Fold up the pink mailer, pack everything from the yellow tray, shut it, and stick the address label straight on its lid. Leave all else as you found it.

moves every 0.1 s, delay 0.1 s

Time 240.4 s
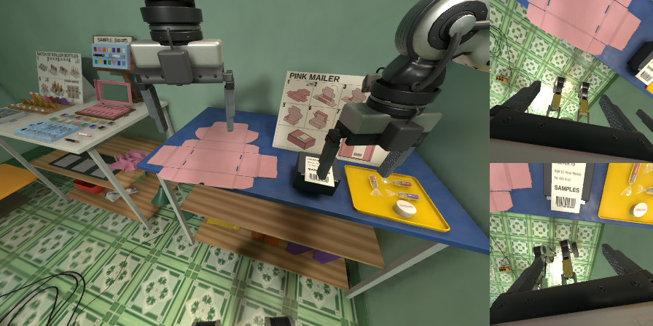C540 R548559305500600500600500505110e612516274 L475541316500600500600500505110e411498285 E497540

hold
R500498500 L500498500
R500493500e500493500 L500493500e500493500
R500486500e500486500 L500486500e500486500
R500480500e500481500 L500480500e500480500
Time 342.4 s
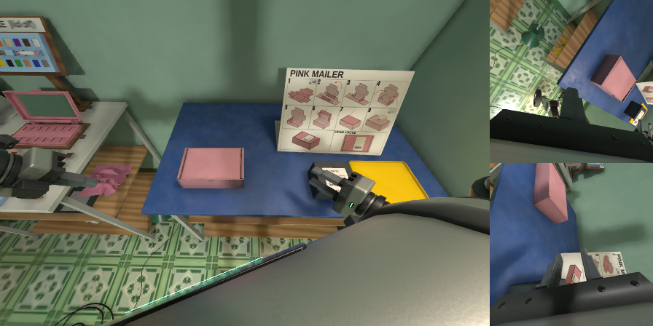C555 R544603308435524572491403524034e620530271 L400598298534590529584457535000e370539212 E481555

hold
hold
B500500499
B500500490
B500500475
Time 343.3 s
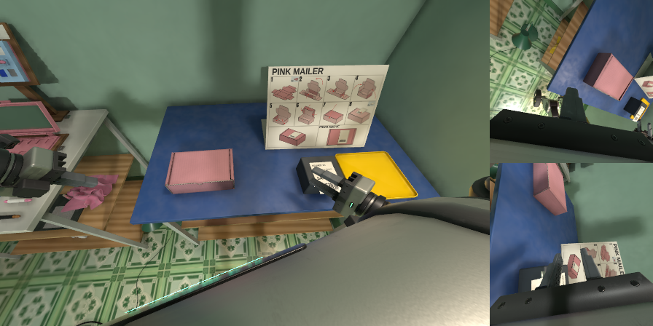C555 R544603308435524572491403524034e621530271 L400598298534590529584457535000e370539212 E481555

R500500500500501500500 B500500433
B500500439
B500500449
B500500463
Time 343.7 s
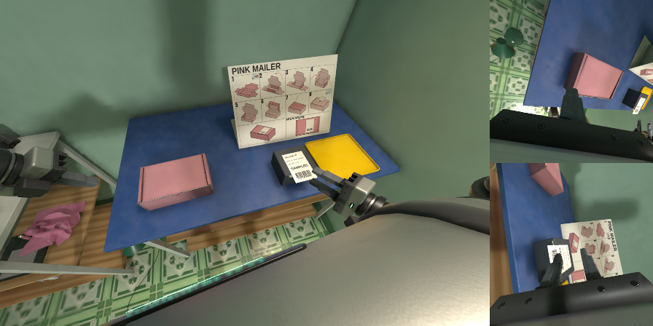C555 R544603308436524573491403524034e620530271 L400598299534590528584457535000e370539212 E481555

B500500480
R499500501 L499500499
R499500501500499500500
hold
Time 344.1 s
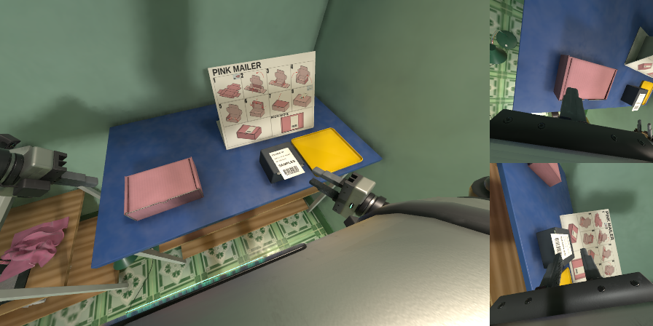C555 R544603308436524573491403524034e620530271 L400598298534590528584458535000e370539212 E481555

hold
hold
R500502500 L500502500
R500509500e500509500 L500509500e500509500
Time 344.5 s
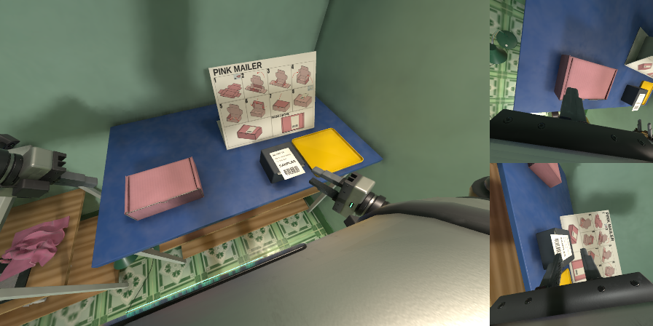C555 R544603309435524572491403524034e620530271 L400598298534590529584457535000e370539212 E481555

R500518500e500518500 L500518500e500518500
R500522500e500522500 L500522500e500522500
R500519500e500520499 L500519500e500520500
R500514500e501514498 L500514500e500515500
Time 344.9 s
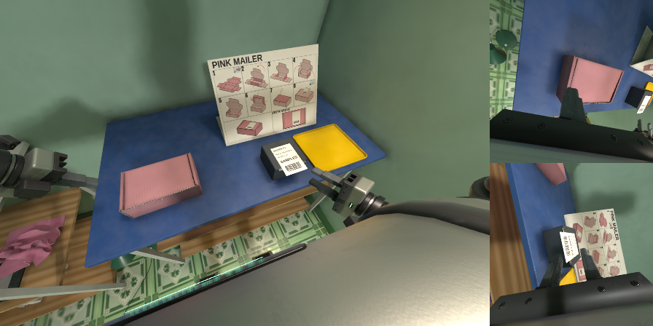C555 R544604309435524572491403524034e620529271 L400598298534590529584457535000e370538212 E481555

hold
hold
hold
hold
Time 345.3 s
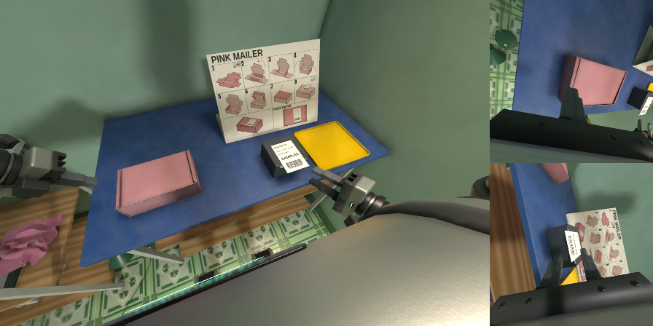C555 R544603309435524572491403524034e621530271 L400598298534590529584457535000e370539212 E481555

hold
R494504507
R488507514
R486509518
R487509517
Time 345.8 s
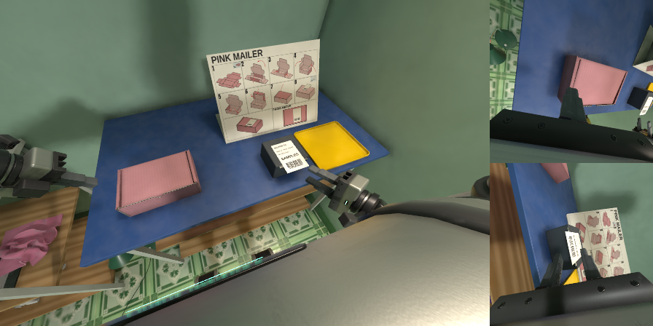C555 R542605311435524572491403524034e620533274 L400598298534590529584457535000e370539212 E481555

R488507514
R491505511500501500500
R495503506
hold
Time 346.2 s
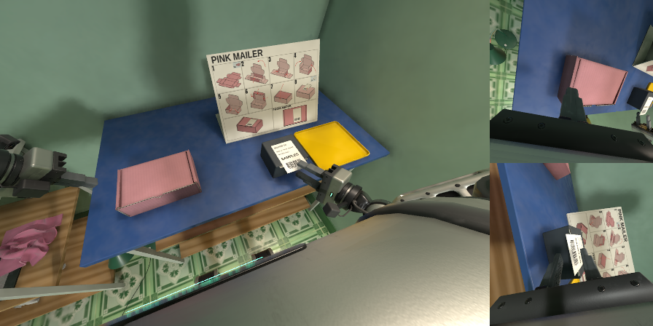C555 R537608318435524572491403524034e617538279 L400598298534590529584457535000e370539212 E481555

hold
R500499500500500500466
hold
R500500500
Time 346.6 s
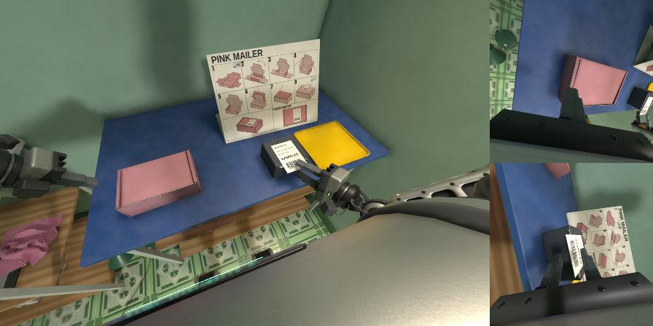C555 R536608318436524573491403524022e617538280 L400598298534590529584457535000e370539212 E481555

hold
hold
hold
R501502499
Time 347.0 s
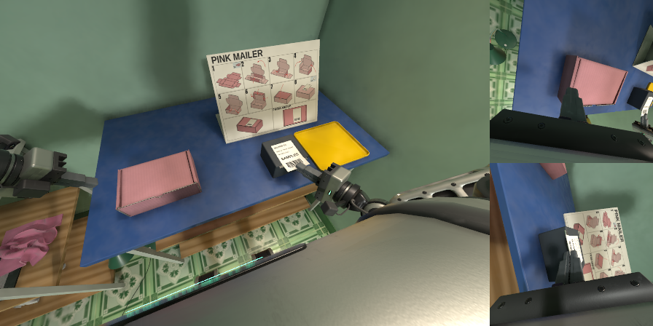C555 R536606318436521573492403521000e617538280 L400598298534590529584457535000e370539212 E481555

R501496497
R502486494
R503476489
R500473487
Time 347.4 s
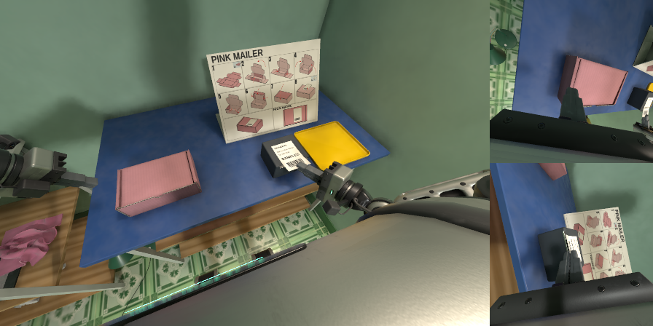C555 R537603317436524573491403524000e618535276 L400598298534590528584457535000e370539212 E481555

R493477489
R478487509
R465496531
R457501542500499500500
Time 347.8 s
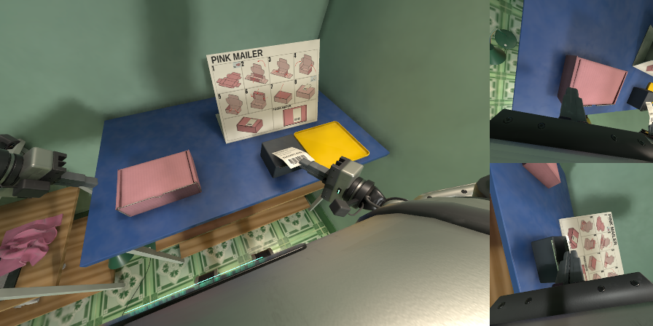C555 R531594317436524573491403524000e619534276 L400598298534590529584457535000e370539212 E481555

R456501543
R455500541
R453500538
R449501529
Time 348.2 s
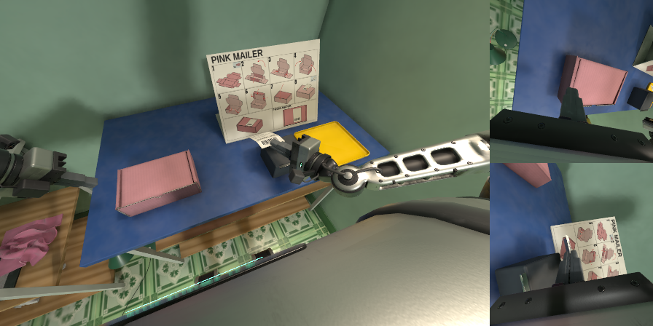C555 R514594333435524572491403524000e611543290 L400598298534590529584457535000e370539212 E481555

R444501516
R443501498500500500500
R444500483e449524530
R447501472e446526524
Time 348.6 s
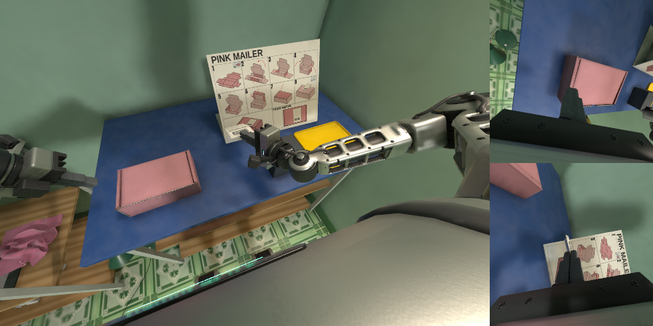C555 R491594340435524572491403524000e593553306 L400598298534590529584457535000e370539212 E481555

R448501467e444528517
R449501465500499499500e443527510
R449500465e441525505
R450500466e440524499
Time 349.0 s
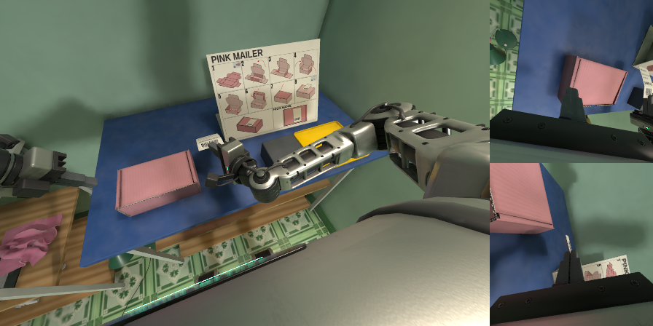C555 R469595327435524572490403524000e569565314 L400598298534590529584457535000e370539212 E481555

R450501465e440523493 L503500502
R450500465e441520487 L516501510
R453502467e446516483 L531503520
R468511476e464513484 L539504525
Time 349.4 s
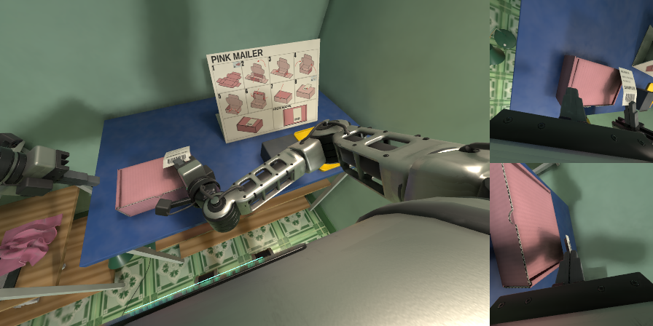C555 R447595312435524572490403524000e543574311 L402598300534590529584457535000e370539214 E481555

R485520485500499500500e484511487 L540503526
R497522491e497509491 L539503525
R501518493e500507494 L539503525
R503515494 L539504525
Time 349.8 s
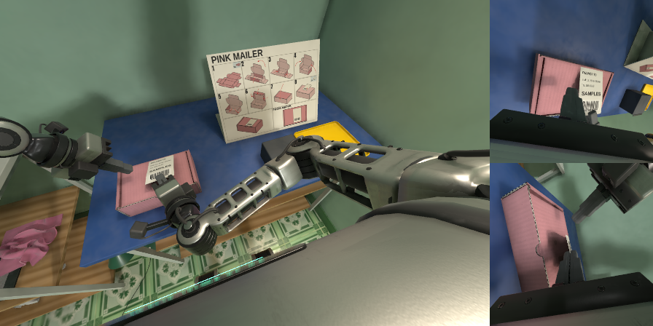C555 R438601304434524571490403524000e533579305 L419600311534590528584458535000e372544229 E481555

R502512495 L536503523501501501500
R501507498 L523501514
L508500505500500500500
hold
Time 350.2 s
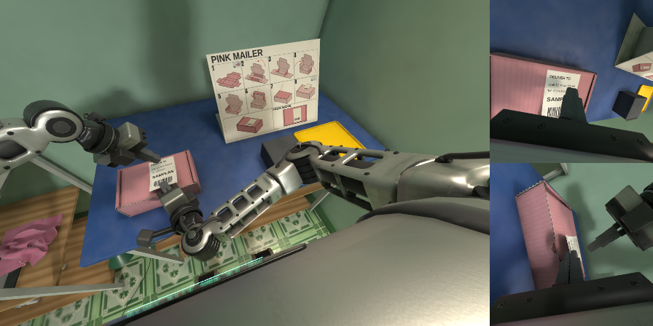C555 R439606302434524571490403524000e534581303 L433601320533590528584458534000e377547243 E481555

hold
hold
L498510503
L497520506
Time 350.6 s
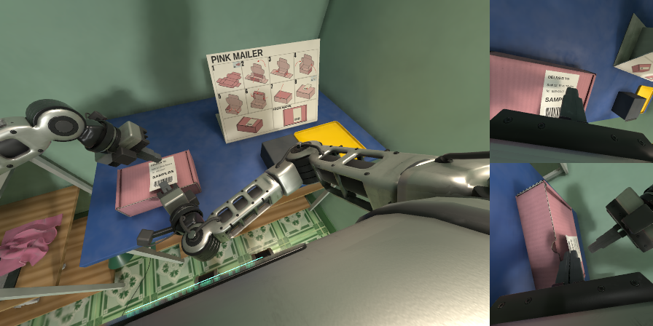C555 R439606302434524571490403524000e534581304 L433601320533590528584458534000e377547243 E481555

L498523505
L500519502
L500511500
R501499500500500500514 L500506500
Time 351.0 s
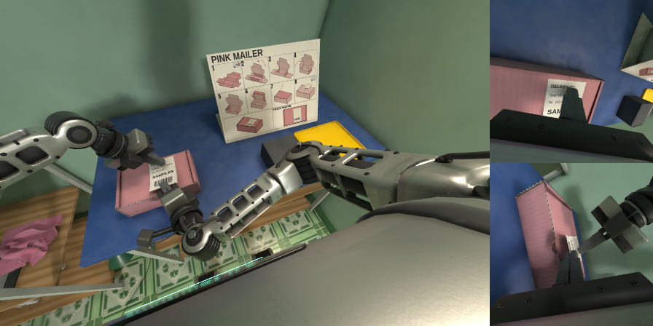C555 R439606302434524571490403524000e534581304 L433609322534590528584458534000e378551244 E481555

R501496499
R503493496
R509492489
R518492484500500500512
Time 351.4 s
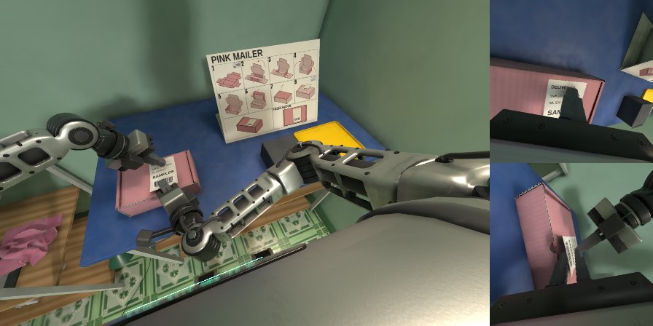C555 R439605301434524571490403524014e534581304 L432609322534590529584458534000e378551244 E481555

R530492493e520498506
R539490508500500500512e533491514 L500504499
R543489516e542486516 L501497498
R544489517500501500512e545484513 L502491494
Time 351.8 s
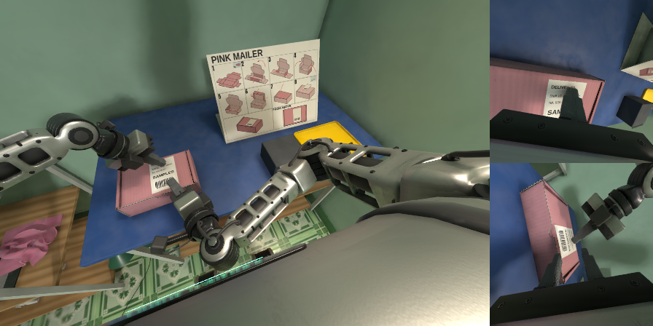C555 R451601299434525571490403524038e543580307 L432609322534590529584458534000e378551244 E481555

R544488517e546481511 L507491482
R541490515e545480508 L510498474
R526494509 L508509480
L503514493
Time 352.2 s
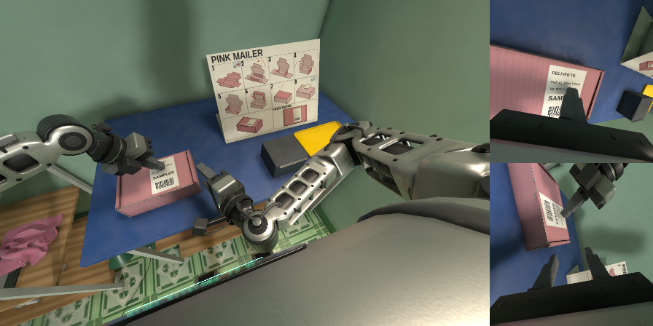C555 R470596306434525571490404524050e562572311 L435606315533590528584458534000e376550240 E481555

L500510499
L500504500
L500497498
L502491494
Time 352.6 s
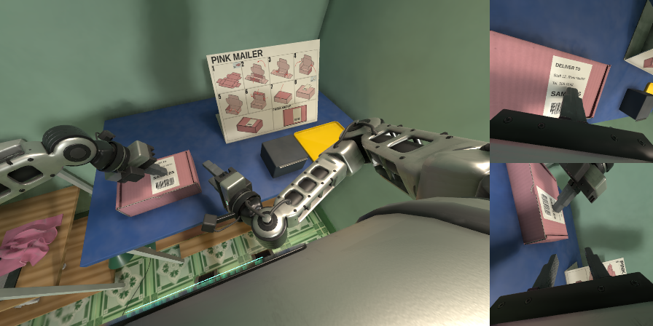C555 R472596307434524571490403524050e564572311 L436609314534590529584458534000e376551239 E481555

L507491483
L511498474
L508509480
L503514492
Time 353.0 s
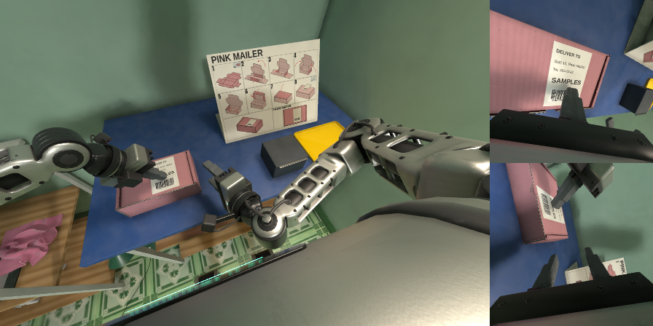C555 R472596307435524572490403524050e564572311 L439607306533590528584458534000e375551235 E481555

L500510499
L500505500
hold
hold
R500489501500500500505 L500495500e499494503
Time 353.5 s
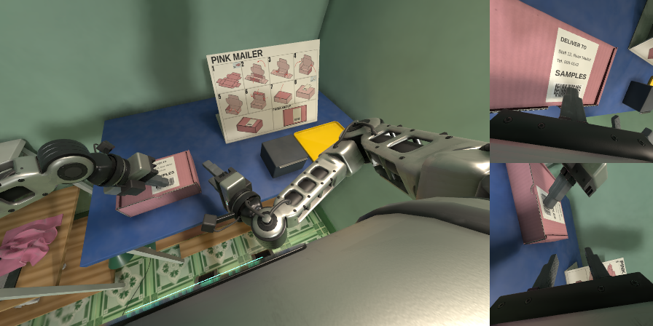C555 R472596307435524572490403524050e564572311 L439610305534590529584458534000e375551234 E481555

R500478501500500500510 L498485499500500500514
R500473500 L486475493
R500475499 L472471485500500500527
R500484500 L462474482500500501500
